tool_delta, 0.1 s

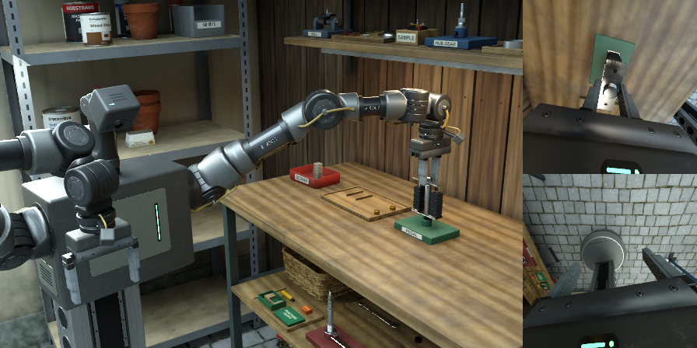R -317 523 973, 0 100 0, -76 0 -65, 110. L 449 516 1513, 0 100 0, -87 0 -49, 30. Base. Camera 679, -1 30 95, 100 4 0

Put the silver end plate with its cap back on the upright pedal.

R500500500 L500500503500500500470
